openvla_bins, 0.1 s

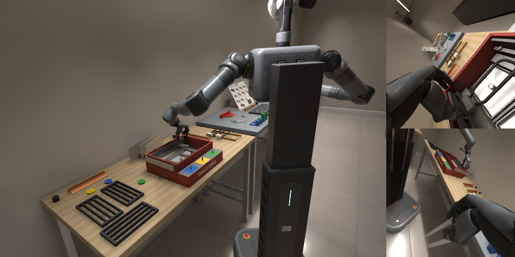R 694 -58 1501, 5 94 33, -100 8 -6, 25, tips 17 26 124, 25 68 124, 6 68 124, -13 41 67. L -74 51 1422, -7 82 57, -63 41 -66, 55, tips 17 -11 123, 27 -81 124, 6 -85 124, -13 -42 61. Base. Camera 656, -6 -94 -33

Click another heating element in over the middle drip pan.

128 128 128 128 128 128 65 128 128 128 128 128 128 128 128 128 128 128 128 133 119 133 127 117 125 146 128 128 128 128 128 128 128 128 128 128 128 129 128 128 128
